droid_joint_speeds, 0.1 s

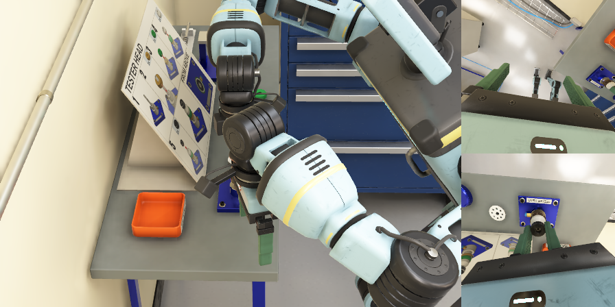R joints 141 38 -103 115 -77 83 75, 454 -145 104, 0 0 -100, -1 100 0, 27. L joints 132 38 -75 99 -79 109 -117, 508 190 211, 0 0 -100, 0 -100 0, 110. Torso joints 329. Base. Camera 743 1085 1091, -17 -77 -61, -97 24 -3

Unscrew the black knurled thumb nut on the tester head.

[-0.15, 0.03, 0.18, 0.00, -0.08, 0.13, -2.04, 1.00, 0.00, -0.01, 0.00, -0.01, 0.00, 0.00, 0.00, 0.00, -0.002, 0.000, 0.000, 0.00]
